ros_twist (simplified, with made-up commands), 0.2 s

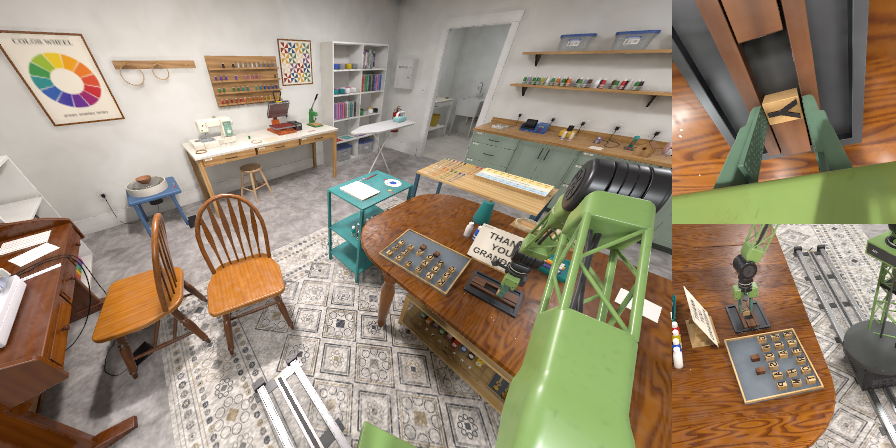R 897 -227 22, 0 0 -100, 92 -38 0, 40. Base. Camera 21 228 878, 75 31 -59, 38 -93 0

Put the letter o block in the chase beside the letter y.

twist: {linear: {x: -0.002, y: 0.004, z: 0.057}, angular: {x: 0.00, y: 0.00, z: 0.00}}
gripper: {position: 0.040}
cmd_vel: {linear: {x: 0.000, y: 0.000}, angular: {z: 0.00}}
